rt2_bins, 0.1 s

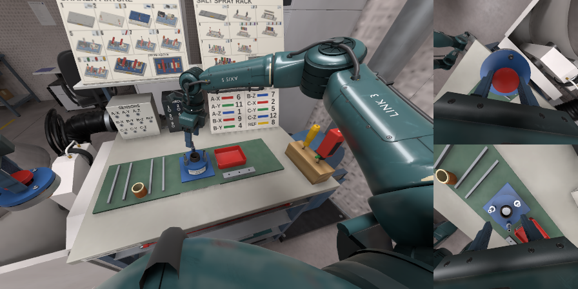R 536 -42 177, 7 12 -99, 87 -50 0, 62. L 438 400 215, 0 2 -100, 87 50 1, 50. Base. Head -15 42. Camera 111 -21 519, 72 -19 -67, -26 -97 0

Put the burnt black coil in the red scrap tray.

0 127 128 118 128 128 128 112 128 128 128 128 128 128 162 128 128 128 128 128
